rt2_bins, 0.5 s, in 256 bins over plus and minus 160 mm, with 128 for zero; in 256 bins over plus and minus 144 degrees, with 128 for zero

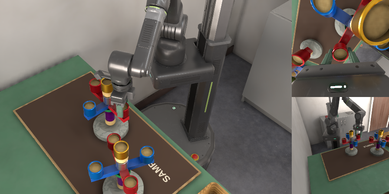R 369 369 211, 0 0 -100, -50 -87 0, 47. Base. Camera 516 1183 1147, -19 -66 -73, -97 26 2

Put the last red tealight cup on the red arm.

0 128 128 122 128 128 128 116 128 128 128
